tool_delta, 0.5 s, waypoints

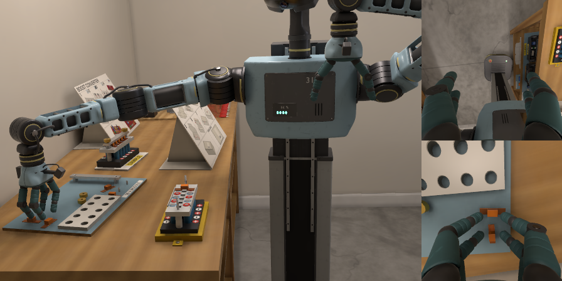R -477 485 1095, 1 100 0, -31 1 -95, 27, tips 19 -22 131, 19 22 131, -19 22 131, -19 -22 131. L 302 203 1051, 0 100 0, -98 0 20, 112, tips 19 66 131, 19 -66 131, -19 -66 131, -19 66 131. Base. Camera 1390, -1 28 96, 100 5 0

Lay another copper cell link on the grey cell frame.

R496502503499498503499t500500500i500500500m500500499r500500500 L499500500 B500500500
